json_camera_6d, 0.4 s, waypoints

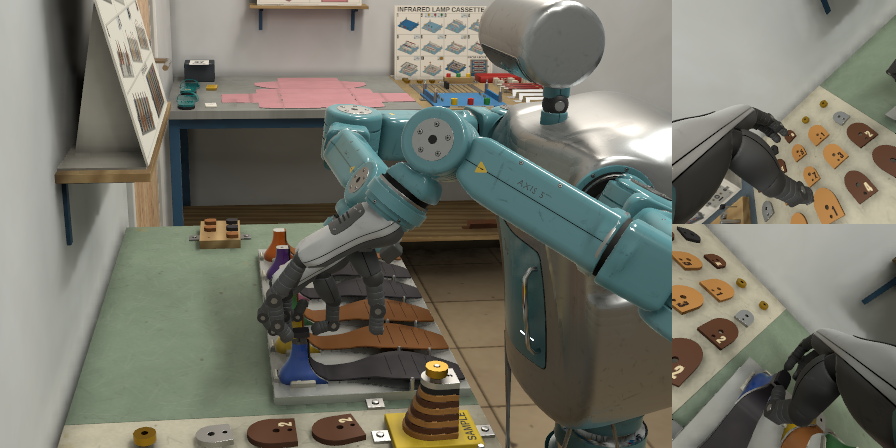R -48 153 1186, -1 95 32, -99 4 -16, 16, tips 17 25 106, 18 69 108, 7 43 74. L -5 105 918, -2 95 32, 99 -2 12, 80, tips 15 1 125, 24 -94 125, 7 -94 125. Base. Camera 602, 2 -95 -32
{"right": {"position": [-0.048, 0.153, 1.186], "rotation": [0.166, 0.317, -0.934, -0.986, 0.039, -0.162], "gripper": 0.016, "thumb": [0.017, 0.025, 0.106], "index": [0.018, 0.069, 0.108], "middle": [0.007, 0.043, 0.074]}, "left": {"position": [-0.005, 0.105, 0.918], "rotation": [-0.123, -0.320, 0.939, 0.992, -0.024, 0.122], "gripper": 0.080, "thumb": [0.015, 0.001, 0.125], "index": [0.024, -0.094, 0.125], "middle": [0.007, -0.094, 0.125]}, "base": [0.000, 0.000, 0.000]}

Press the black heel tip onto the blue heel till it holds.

{"right": {"position": [-0.048, 0.153, 1.187], "rotation": [0.080, 0.322, -0.943, -0.997, 0.006, -0.082], "gripper": 0.015, "thumb": [0.017, 0.025, 0.106], "index": [0.018, 0.068, 0.108], "middle": [0.007, 0.044, 0.073]}, "left": {"position": [-0.005, 0.105, 0.918], "rotation": [-0.123, -0.320, 0.939, 0.992, -0.024, 0.122], "gripper": 0.080, "thumb": [0.015, 0.001, 0.125], "index": [0.024, -0.093, 0.125], "middle": [0.007, -0.094, 0.125]}, "base": [0.000, 0.000, 0.000]}
